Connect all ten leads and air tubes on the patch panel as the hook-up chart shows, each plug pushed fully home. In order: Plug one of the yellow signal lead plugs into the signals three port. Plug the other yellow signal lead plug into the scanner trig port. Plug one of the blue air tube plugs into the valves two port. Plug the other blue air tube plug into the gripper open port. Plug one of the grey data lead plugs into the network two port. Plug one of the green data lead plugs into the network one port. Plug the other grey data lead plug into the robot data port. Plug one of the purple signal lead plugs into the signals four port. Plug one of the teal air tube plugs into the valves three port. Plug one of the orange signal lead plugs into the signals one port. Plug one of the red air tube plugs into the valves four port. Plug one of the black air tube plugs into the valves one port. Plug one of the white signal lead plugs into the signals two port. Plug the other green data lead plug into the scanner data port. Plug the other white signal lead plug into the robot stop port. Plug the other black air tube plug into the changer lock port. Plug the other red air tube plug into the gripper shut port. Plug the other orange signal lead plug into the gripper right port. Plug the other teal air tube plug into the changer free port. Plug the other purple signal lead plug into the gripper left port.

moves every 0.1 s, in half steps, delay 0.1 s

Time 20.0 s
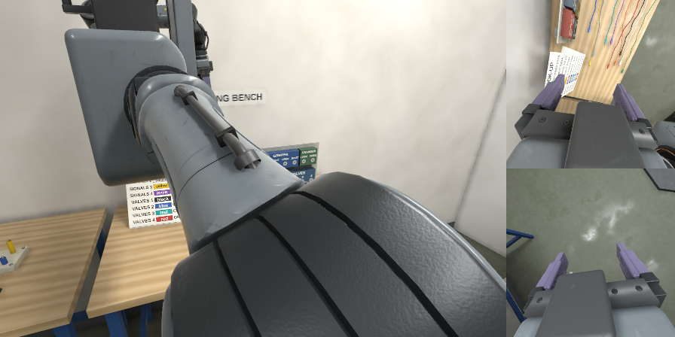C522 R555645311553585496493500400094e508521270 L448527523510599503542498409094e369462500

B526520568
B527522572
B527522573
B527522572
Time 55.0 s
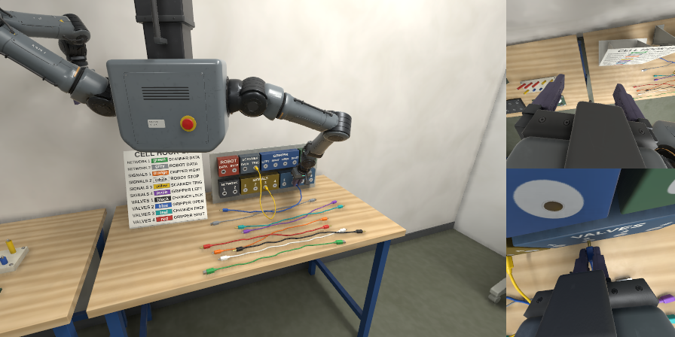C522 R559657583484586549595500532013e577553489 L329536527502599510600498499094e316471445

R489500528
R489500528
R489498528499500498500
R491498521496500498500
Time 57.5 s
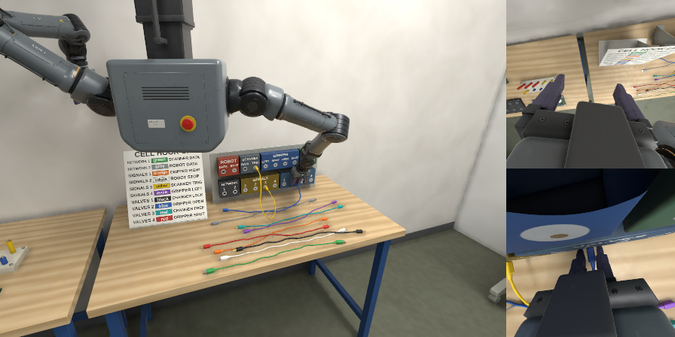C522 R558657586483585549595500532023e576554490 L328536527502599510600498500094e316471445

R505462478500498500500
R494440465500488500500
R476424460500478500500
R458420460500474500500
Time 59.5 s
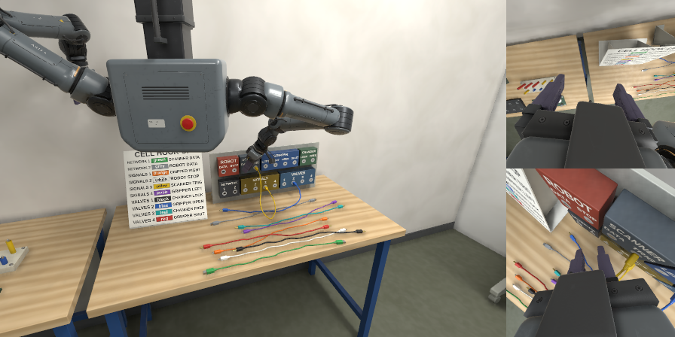C522 R487624552452585522542500591027e577549491 L329536527502599510600498499094e316471445

R435576473500492500500
R440580475502492499500
R444584477500490500500
R451586479500488500500
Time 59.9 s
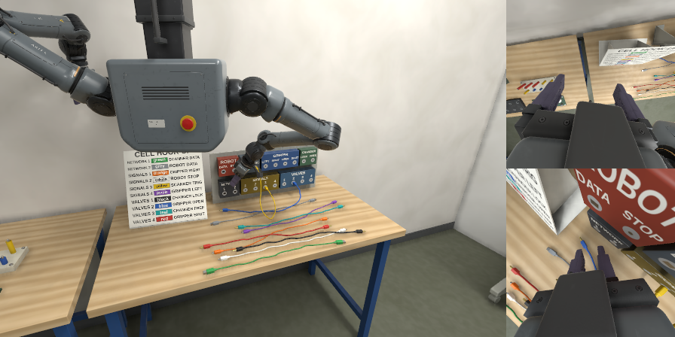C522 R472641546451585518535500594027e569565495 L328536527502599510600498499094e316471445

R462584483501488502500
R476568487501490502500
R489546493500492500500
R496526498
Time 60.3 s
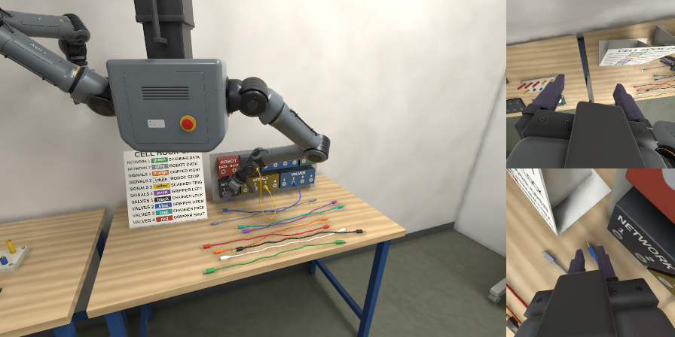C522 R463659542449585514527500596027e561576496 L328536527502599510600498499094e316471445

R498510501
hold
R500500500
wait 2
R500526503502506499500
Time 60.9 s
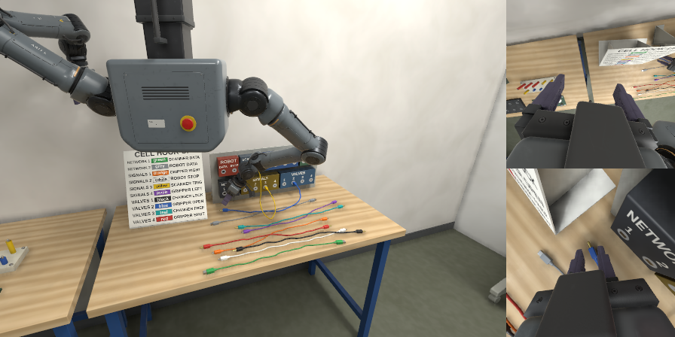C522 R462662542449585513525500597027e559578496 L328536527502599510600498499094e316471445

R498552504502512499500
R497552500500510500500
R500540500500506500500
R503526500
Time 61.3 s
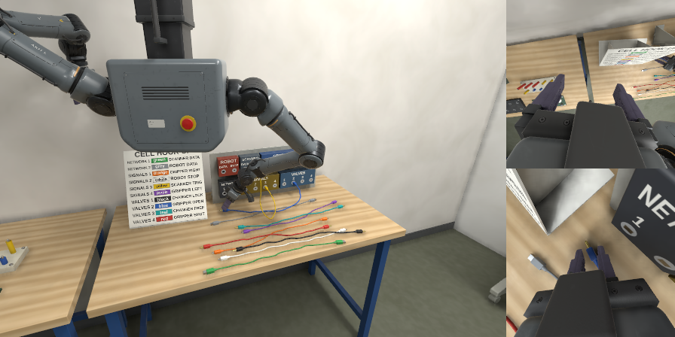C522 R462670542450585516531500595027e556582494 L328536527502599510600498499094e316471445

R500514500
hold
hold
R500502500500500500473
hold
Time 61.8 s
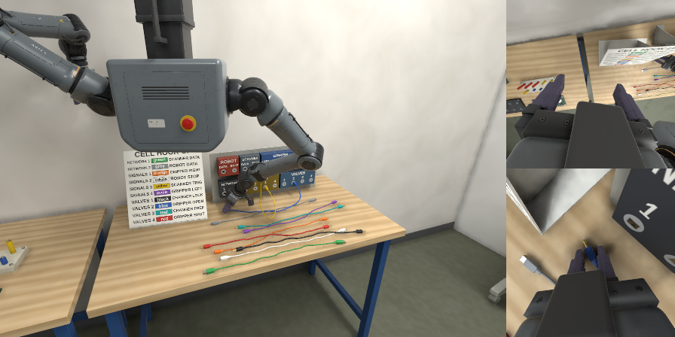C522 R462674542450585517532500595027e555583493 L328536527502599510600498499094e316471445

hold
hold
hold
hold
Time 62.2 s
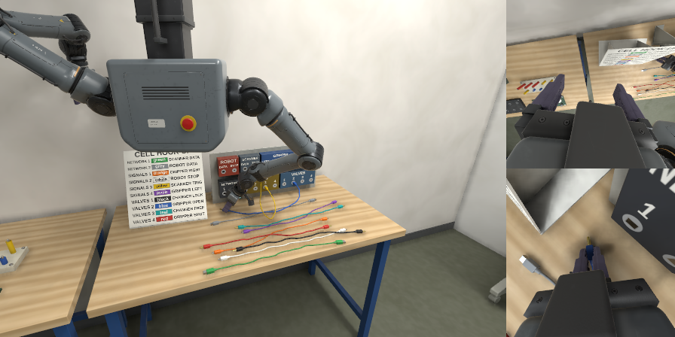C522 R462674542450585517532500595013e555583493 L329536527502599510600498499094e316471445

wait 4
R504482492500506500500
R513462481500512500500
R534450463500516500500e547458468
R553448445500518500500
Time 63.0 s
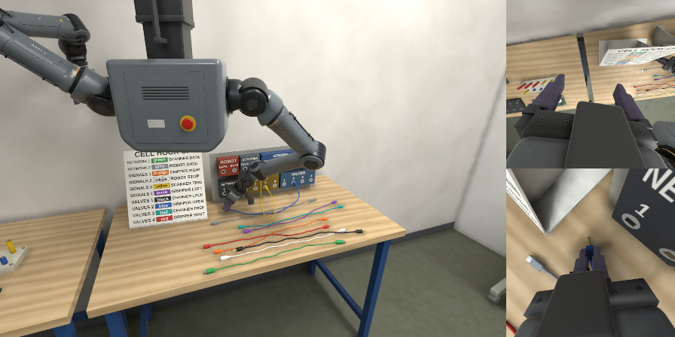C522 R463670540451585519536500593013e558581491 L328536527502599510600498499094e316471445

R565456432500518500500
R568464426500516500500
R574468429501516502500
R578470434501516502500
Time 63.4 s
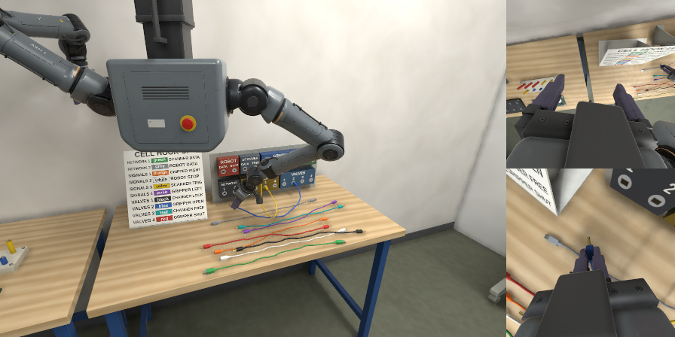C522 R477660526454585525548500588013e571566480 L328536527502599510600498499094e316471445

R583474437500516500500
R587474442500516500500
R591474449500514500500
R594474457500514500500
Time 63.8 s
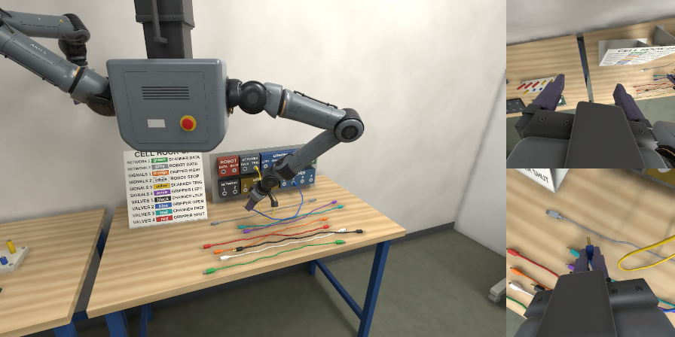C522 R495653512457585531559500581013e581545472 L328536527502599510600498499094e316471445

R598472467500516500500
R601472477500516500500
R604472493500516500500
R604470509500518500500
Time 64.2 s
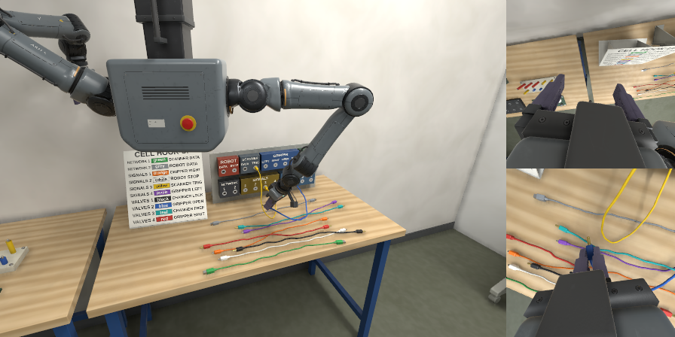C522 R517647505461585536568500574013e583523473 L328536527502599510600498499094e316471445

R596466529500518500500
R587466550500518500500
R569466572500518500500
R552468589502518499500
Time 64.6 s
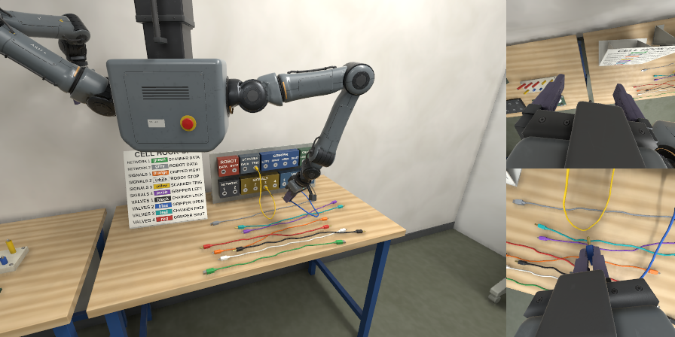C522 R539640511466585540577500564013e582508476 L328536527502599510600498499094e316471445

R536470598500516497500
R523472604500514500500
R513472605500514500500
R510472604500516500500
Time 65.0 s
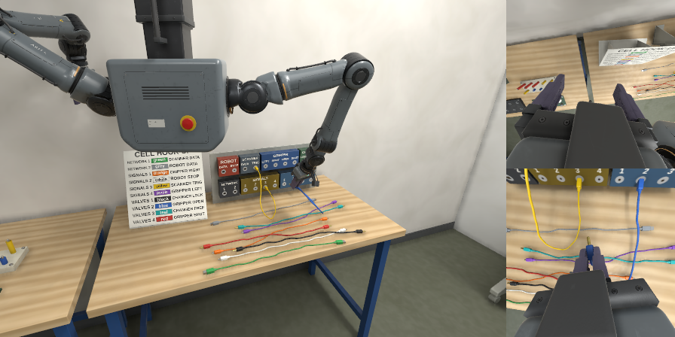C522 R547633532472585545584500554013e581504476 L328536527502599510600498499094e316471445

R506472605500516500500
R501474607500514500500
R497480605499514498500
R495486599499516498500
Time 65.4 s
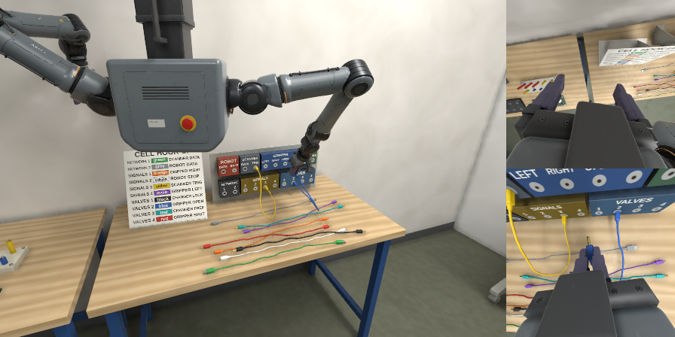C522 R548627556477585547590500543013e582511476 L328536527502599510600498499094e316471445

R491494579502514499500
R490500553502512499500
R494502526
R498502513500502500500
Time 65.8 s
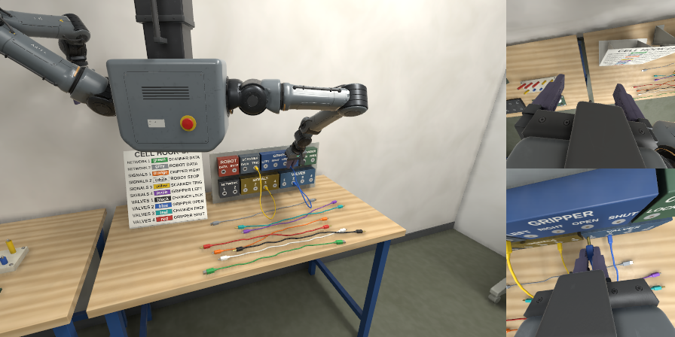C522 R546625573483585550594500534013e583529478 L328536527502599510600498499094e316471445

hold
hold
hold
hold
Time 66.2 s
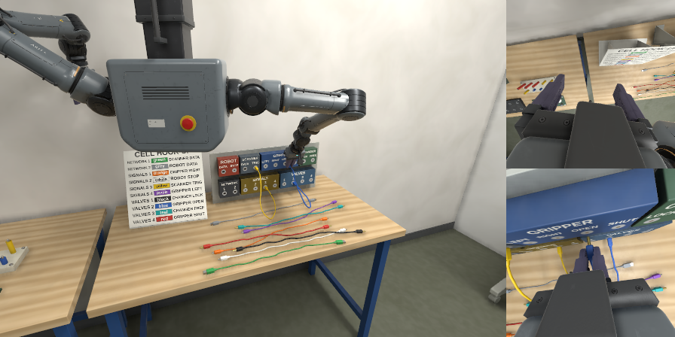C522 R546625575483585550595500533013e583531478 L328536527502599510600498499094e316471445

R497500503
R495500510497502500500
R495500512
R495500512500500500500
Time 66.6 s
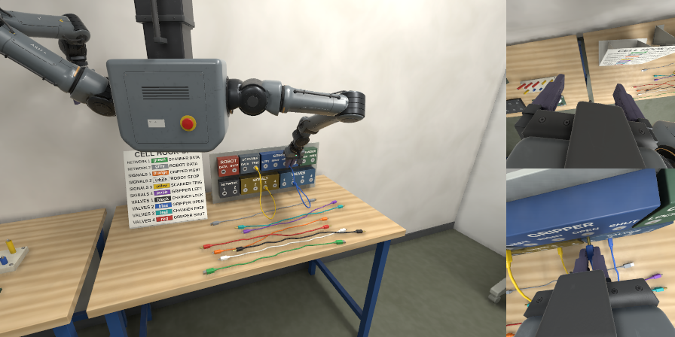C522 R545625576483586549595500532013e583533479 L328536527502599510600498499094e316471445

R498500513
R498500513
R496500508
hold
